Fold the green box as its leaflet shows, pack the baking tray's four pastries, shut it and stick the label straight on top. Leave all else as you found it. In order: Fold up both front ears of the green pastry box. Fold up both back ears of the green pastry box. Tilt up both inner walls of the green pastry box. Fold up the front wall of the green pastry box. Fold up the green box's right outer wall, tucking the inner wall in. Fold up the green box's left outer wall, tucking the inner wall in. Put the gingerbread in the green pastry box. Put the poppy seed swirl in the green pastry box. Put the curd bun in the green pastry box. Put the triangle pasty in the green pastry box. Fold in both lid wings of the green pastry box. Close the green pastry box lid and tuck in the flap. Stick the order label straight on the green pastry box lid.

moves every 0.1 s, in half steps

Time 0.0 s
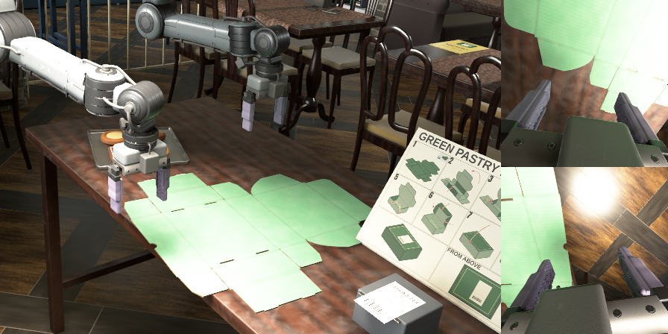C525 R457658528500600500422500437094e379590572 L520646618500600500422500437094e446596669

hold
hold
R495506520500512500494 L506506496496500500500
R490512546500524500483 L515512491489500499492
R483520571500534500500 L522518486481498498500
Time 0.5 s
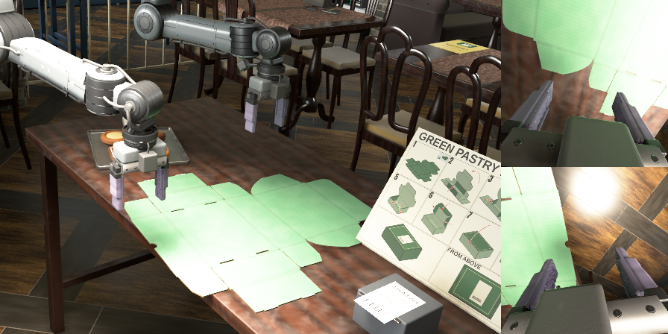C525 R456660533500600500417500444078e377592575 L522647617500600496422497437086e445596666

R482522578500540500500 L525522483479498497500
R487514551500528500500 L517516488487500499500
hold
Le500500491
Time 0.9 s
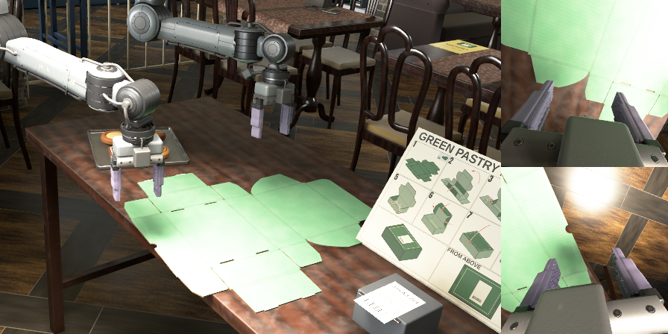C525 R453663544500600500408500462077e372594581 L526650615501599486423492437086e442595658

R500500500 L500500500
Le504498491
Le508498488
Le510498487
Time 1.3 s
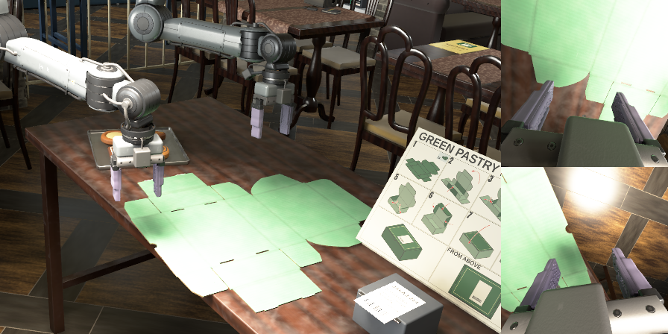C525 R453663544500600500408500462077e372594581 L526650615501599486423492437086e443595657

Le512498488
Le514498489
R496506518500510500488 L507506494494500499494
R488516556500530500500 L523520484481498498500e520498485
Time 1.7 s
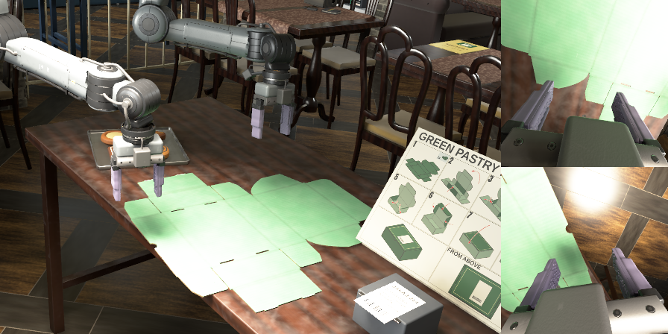C525 R453663545500600500406500465077e371594582 L526651614502599484423491437086e446595655

R478524587500544500478 L534530478470498497487e529498485
R478526596500548500500 L539532476469498497500e529498485
R479526594500550500481 L540530474469498497486e530496487
R478526591500550500500 L538530474469498497500
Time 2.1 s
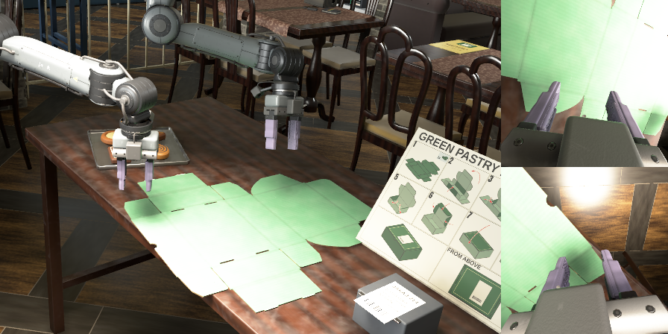C525 R449669565500600500400500500045e364596590 L535658609503592462424478439068e453595651

R479526594500550500492 L540530474470498497495
R478526596500550500500 L539530476470498497500
R479524594500548500493 L539528476469498497494
R479524594500548500500 L538528475469498497500
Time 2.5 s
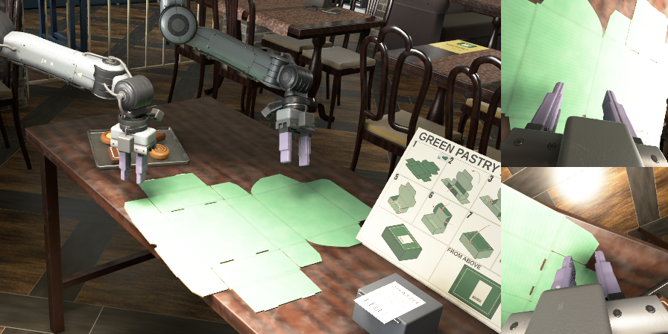C525 R444674586500600500407500538030e359595598 L543665603506581441424465445057e463593651

R479526594500548500493 L537526477471498496500
R480524592502548501500 L535524481473498496500
R479522583502544501500e499490550 L529520485477498498500
R485518566500534500500e499492535 L521514488483498499500
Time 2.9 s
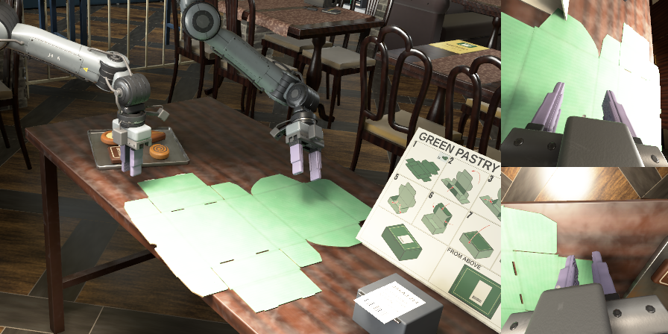C525 R439680607500600501427500569023e359594610 L551670599508566426424456453057e477590654

R491512540498522499500e500496520 L511510490489498499500
R496504518500510500500 L504506495
L502502501
hold
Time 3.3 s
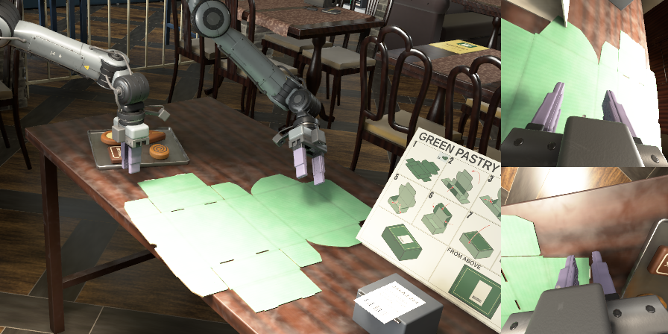C525 R438681612500600500435500576023e359593613 L553671597509562422424454454057e482589656

hold
hold
Re495504482
Re491508472
